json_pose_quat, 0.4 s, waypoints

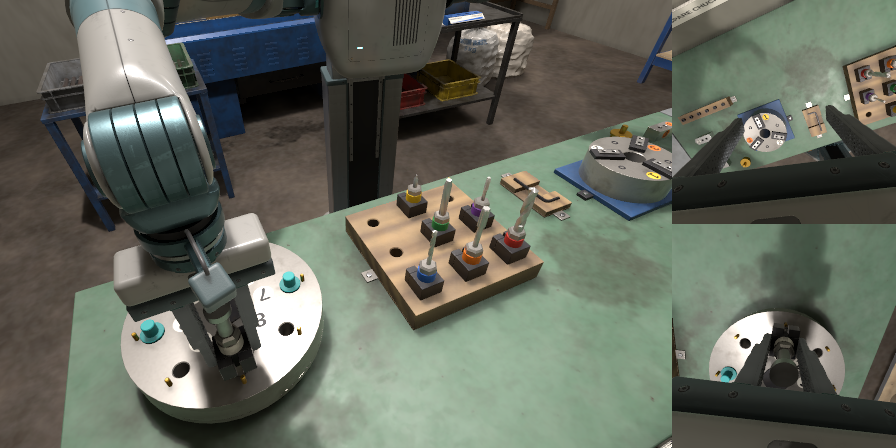R 782 -378 81, 0 0 -100, 22 -98 0, 40. L 638 347 315, 0 0 -100, 0 -100 0, 128. Camera 1037 -289 481, -73 12 -67, 19 98 -3
{"right": {"position": [0.782, -0.378, 0.081], "rotation": [0.000, -0.994, -0.111, 0.000], "gripper": 0.040}, "left": {"position": [0.638, 0.347, 0.315], "rotation": [0.001, -1.000, 0.000, 0.001], "gripper": 0.128}}

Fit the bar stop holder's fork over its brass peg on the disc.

{"right": {"position": [0.781, -0.377, 0.053], "rotation": [-0.001, -0.994, -0.112, 0.001], "gripper": 0.029}, "left": {"position": [0.638, 0.348, 0.315], "rotation": [0.001, -1.000, 0.000, 0.000]}}
